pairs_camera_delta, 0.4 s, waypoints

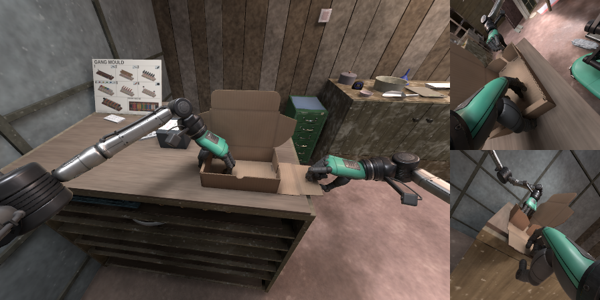R 277 108 529, -53 57 63, -81 -55 -19, 16, tips 17 25 106, 17 68 107, 6 43 74, -10 40 66, -22 39 60. L -34 65 541, -8 76 64, -99 -15 6, 63, tips 15 -9 124, 24 -92 124, 6 -81 125, -10 -41 62, -21 -40 56. Base. Head 6 32. Camera 422, -1 -78 -63

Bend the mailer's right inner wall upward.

R: position x=-16 y=-10 z=-3 rotation rx=-2.6 ry=+6.1 rz=-7.5 thumb thumb_x=+0 thumb_y=+0 thumb_z=+0 index index_x=+0 index_y=+0 index_z=+0 middle middle_x=+0 middle_y=+0 middle_z=-1 ring ring_x=+0 ring_y=-1 ring_z=+0 little little_x=+0 little_y=+0 little_z=+0 | L: position x=-3 y=+13 z=+11 rotation rx=+0.0 ry=-1.8 rz=+2.2 grip=-15 thumb thumb_x=+0 thumb_y=-5 thumb_z=+0 index index_x=-1 index_y=+4 index_z=+1 middle middle_x=+0 middle_y=-1 middle_z=+0 ring ring_x=+0 ring_y=+0 ring_z=+0 little little_x=+0 little_y=+0 little_z=+0 | base forward=+0 left=+0 turn_left=+0.0 | head pan=-0.1 tilt=+0.0
